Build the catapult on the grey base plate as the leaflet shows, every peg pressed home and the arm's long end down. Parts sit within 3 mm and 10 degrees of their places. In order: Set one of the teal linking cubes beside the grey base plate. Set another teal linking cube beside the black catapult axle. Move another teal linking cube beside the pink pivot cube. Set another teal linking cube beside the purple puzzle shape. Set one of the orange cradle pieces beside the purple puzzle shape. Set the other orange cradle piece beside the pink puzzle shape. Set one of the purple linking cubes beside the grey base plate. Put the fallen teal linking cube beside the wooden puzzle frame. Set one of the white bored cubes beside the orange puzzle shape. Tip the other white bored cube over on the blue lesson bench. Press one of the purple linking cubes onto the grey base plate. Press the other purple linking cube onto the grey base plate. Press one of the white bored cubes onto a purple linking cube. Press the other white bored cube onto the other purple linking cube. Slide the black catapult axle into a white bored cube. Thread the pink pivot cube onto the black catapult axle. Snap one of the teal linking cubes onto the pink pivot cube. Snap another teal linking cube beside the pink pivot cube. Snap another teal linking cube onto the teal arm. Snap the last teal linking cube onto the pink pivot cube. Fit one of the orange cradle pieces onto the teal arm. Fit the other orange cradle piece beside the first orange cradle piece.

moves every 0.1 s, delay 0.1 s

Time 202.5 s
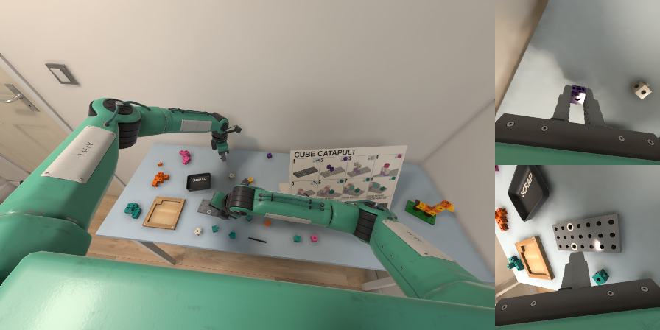C550 R467665327453585524583552478000e585624298 L469671400501600499526498403019e417569338 E506550

R500489472494500489500 L502481481500531500500
R500493482497500494500 L503487479500534500500e489491498
L503490479500534500500e489491497
R501499498 L503493478500534500500e493494499
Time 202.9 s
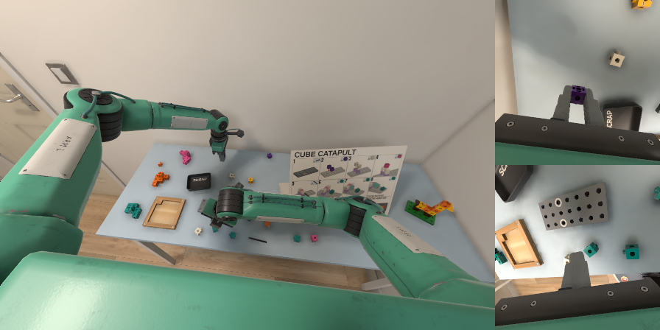C550 R468662317465592518589538475000e579623302 L470664392501600499479499402019e410562337 E506550

R501499499 L503495478500534501500
L503497478500534501500
L503500479500534500500
L503501479500534500500e496500499
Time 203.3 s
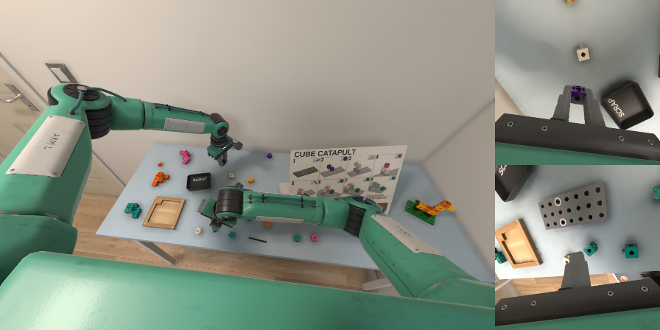C550 R468661317466592518589538475000e578622302 L471662383500600499433500426019e405559336 E506550

Re501496502 L503503478500534500500e497499499
L503505479500533500500e497502499
L503507479499533501500e498504499
L502509479499533501500e500505500
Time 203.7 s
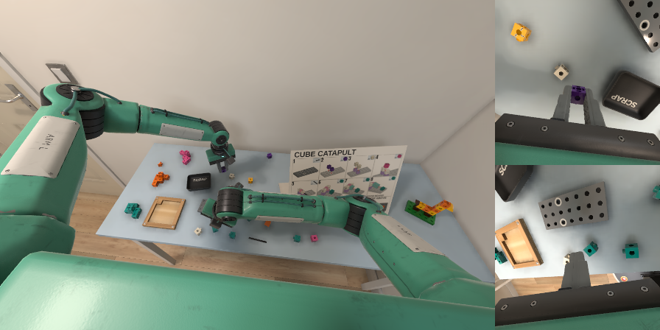C550 R468661317466592518589538475000e578622303 L472664374500600500405500468019e402559335 E506550

L502511480500531500500e500504500
L502514482500528500500
L503515485500524501500
L502517490500517501500
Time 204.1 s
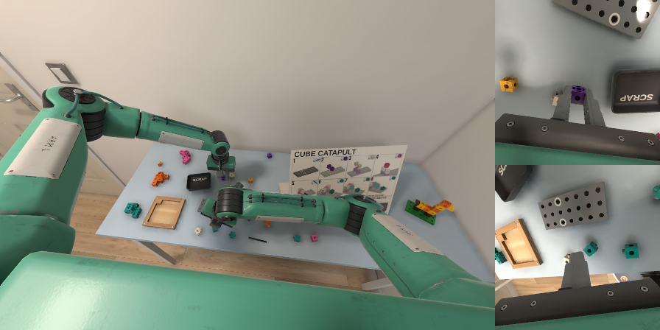C550 R468661317466592518589538475000e578622303 L472670366500600499401500513019e402560335 E506550

L501518495500508500500
L500514498
L500506498500500500500
hold
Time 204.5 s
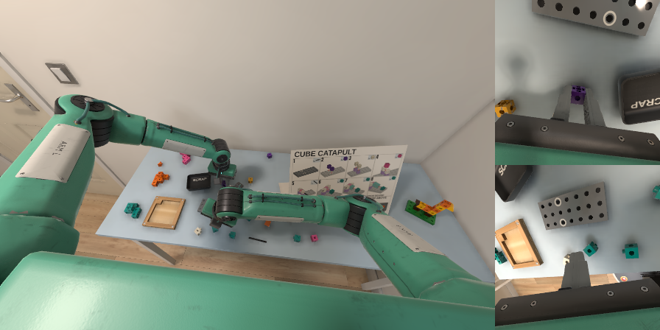C550 R468661317466592518589538475000e578622303 L473677364500600499403500524019e403565335 E506550

hold
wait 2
L501501500
L501503500
L501503499
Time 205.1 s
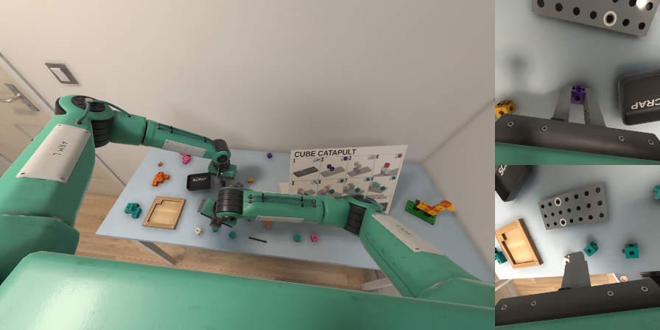C550 R468661317466592518589538475000e578622303 L473677364500600499403500524019e404565335 E506550

L500502499
L500502499
L500503499
L501499499
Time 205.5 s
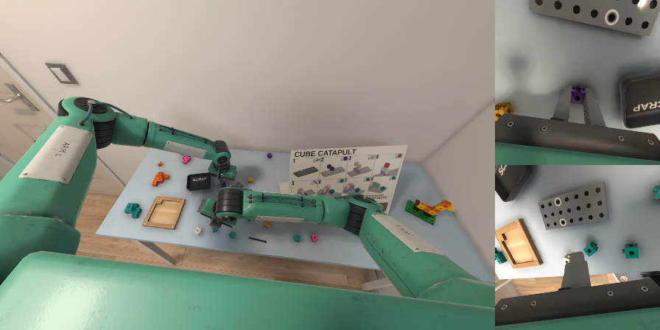C550 R468661317466592518589538475000e578622303 L473678364500600499403500524019e404566335 E506550

hold
hold
L500499499
hold
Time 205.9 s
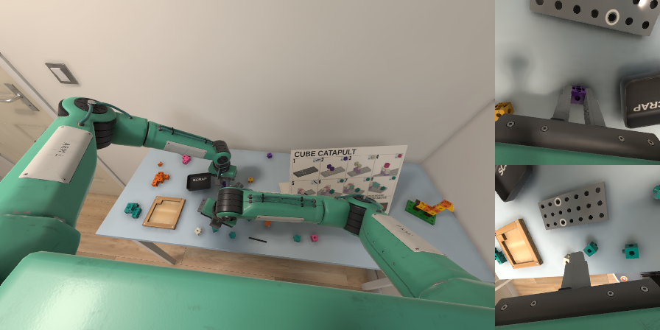C550 R468661317466592518589538475000e578622303 L473678364500600499403500524019e404567335 E506550

hold
L500499499500500500513
hold
L501499499
hold
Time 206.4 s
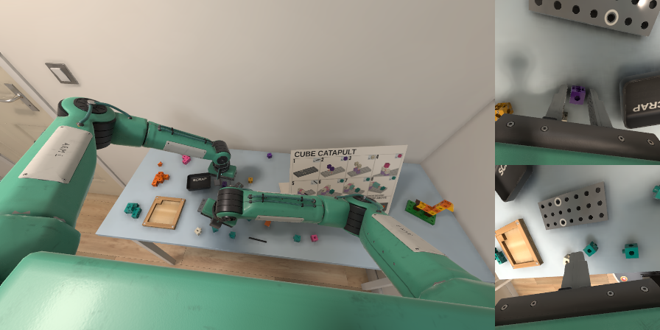C550 R468661317466592518589538475000e578622303 L473678364500600499403500524032e404567335 E506550

R502498497 L501497499
R508495489499500498500 L501486499
R516492478498500496500 L501474498502500500500
R524488466497500493500 L500464496509500498500
R528486460495500491500 L499461494517501496500
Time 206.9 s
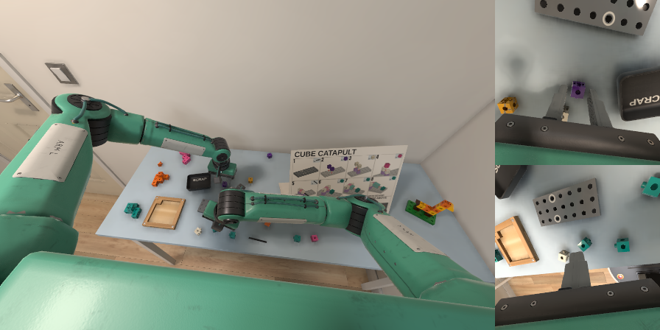C550 R470660314468593517590536474000e580622302 L473674364500600499403500524032e402563334 E506550

R524487466496500493500e506496502 L497471492524501495500
R517491476497500495500 L497485491528500494500
R510495487 L499498490529500492500
R503498495 L499509490529501492500e475548483
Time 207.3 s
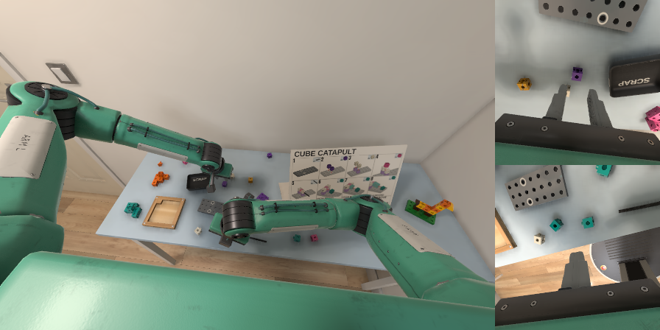C550 R480655300477597512593525472000e583621303 L472661362506596528403499525032e391556330 E506550

R501499498 L499515491526500493500e480556482
L499519494521500495500e491546487
L500518496514500497500
L501510498507500499500
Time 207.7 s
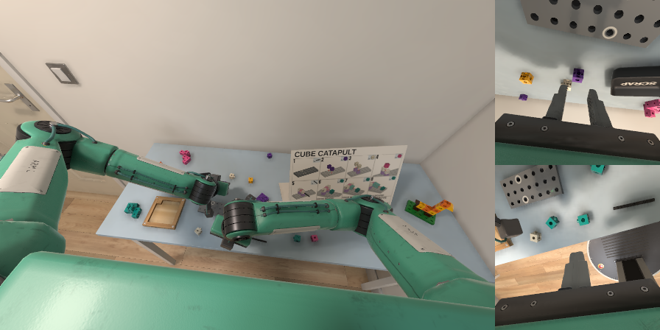C550 R482654297479597511593523472000e583621303 L471667358516575564403500524032e383576323 E506550

L501502499
hold
hold
L502507507499500500500
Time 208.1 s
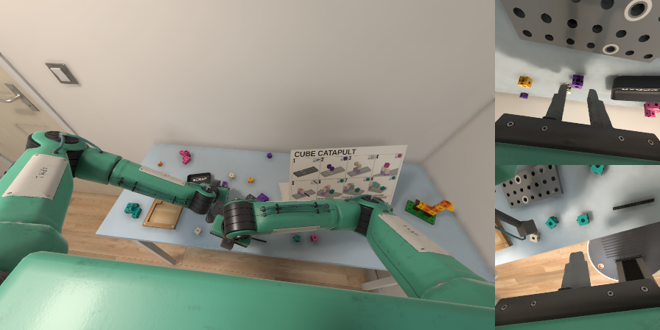C550 R482654297479597511593524472000e583621303 L471669357517571569403500524032e383580322 E506550

L504514515498499499500
L505516517
L505514513499500500500
L503507506e507501504
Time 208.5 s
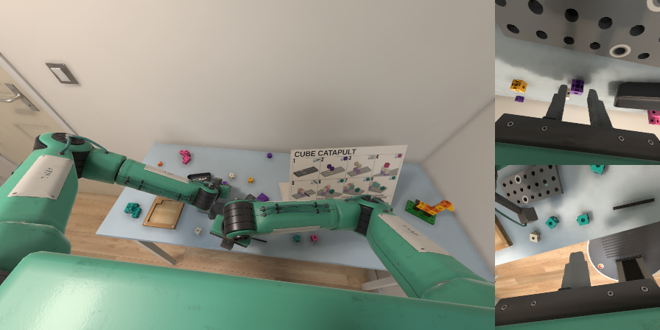C550 R482654298479597511593523472000e583621303 L472674362517572568403501523032e386583323 E506550

hold
hold
hold
hold
